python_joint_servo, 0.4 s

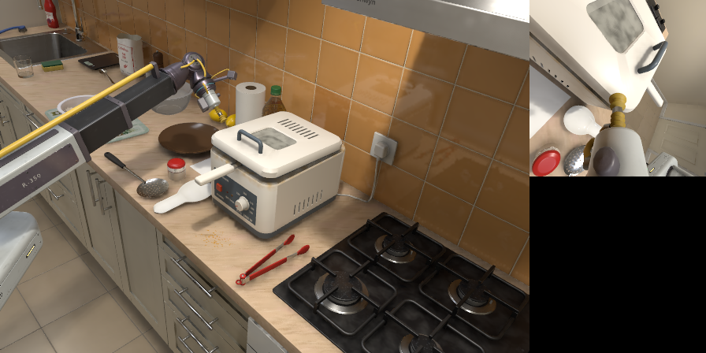R joints -53 103 123 149 -51 -102 19, 604 483 270, 56 -52 -64, 14 -71 69, 40. Torso joints 644. Camera 729 -699 875, 0 83 -56, 100 3 5
arm.servo_j([-0.918, 1.790, 0.123, 0.149, -0.894, -1.786, 0.333])
arm.gripper.move(0.040)
torso.move(0.644)

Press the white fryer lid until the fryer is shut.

arm.servo_j([-0.838, 1.855, 0.121, 0.147, -0.575, -1.808, 0.331])
